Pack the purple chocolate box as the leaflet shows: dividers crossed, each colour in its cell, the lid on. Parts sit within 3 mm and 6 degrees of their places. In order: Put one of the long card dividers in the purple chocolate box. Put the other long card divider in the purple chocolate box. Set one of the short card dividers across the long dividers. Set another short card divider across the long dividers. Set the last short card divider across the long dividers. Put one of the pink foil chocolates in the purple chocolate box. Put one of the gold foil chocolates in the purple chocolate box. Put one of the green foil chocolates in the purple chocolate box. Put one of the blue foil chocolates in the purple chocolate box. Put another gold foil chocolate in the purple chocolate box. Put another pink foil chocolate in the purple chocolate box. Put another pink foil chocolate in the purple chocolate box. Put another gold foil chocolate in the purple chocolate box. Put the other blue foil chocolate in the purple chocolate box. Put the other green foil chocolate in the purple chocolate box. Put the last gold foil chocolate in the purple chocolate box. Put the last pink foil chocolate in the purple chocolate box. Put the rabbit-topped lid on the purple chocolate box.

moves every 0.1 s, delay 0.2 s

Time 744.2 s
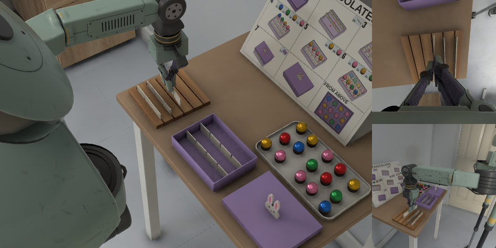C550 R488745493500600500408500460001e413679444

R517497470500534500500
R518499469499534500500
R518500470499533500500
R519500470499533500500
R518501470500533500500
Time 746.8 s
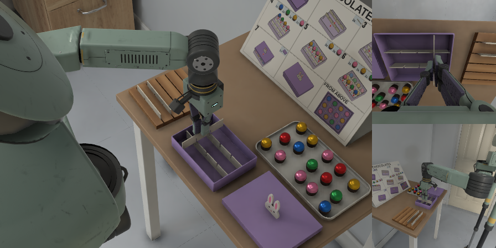C550 R509749457502600501442500582001e418684447

R499508500
R500505500
R500502500
hold
hold
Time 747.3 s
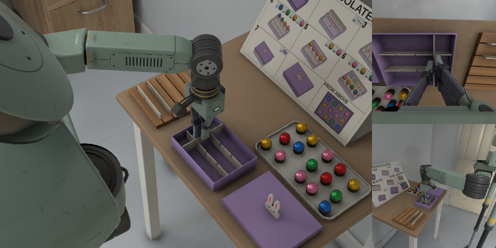C550 R509753457500600500442500582001e419685448

hold
R500500500500500500510
R500500500500500500508
hold
hold
R499496501500499500500
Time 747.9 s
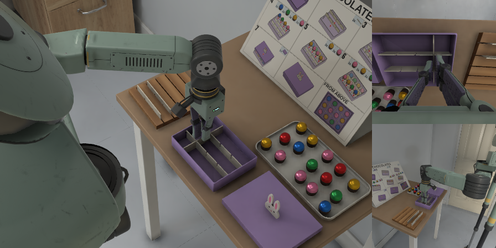C550 R509753457500600500442500582010e419685448

R498490503500498500500
R494486508500491500500
R487486515500480500500
R482490521500472500500
R480494523500469500500
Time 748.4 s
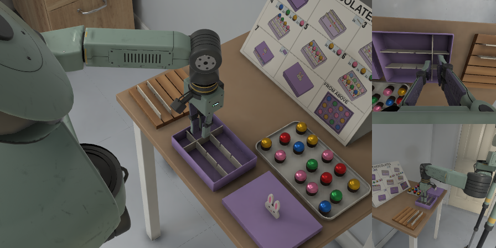C550 R508750459500600500437500578014e418683447

R479498524500468500500
R479500524500468500500
R480500524500468501500
R480500524500469501500
R479500524500469500500
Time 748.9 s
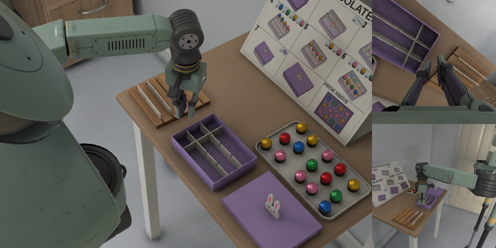C550 R497747471500600500405501532014e411681443

R479500524501468500500
R480500524501468500500
R480501524500468500500
R481503521500474500500
R485504517501482500500
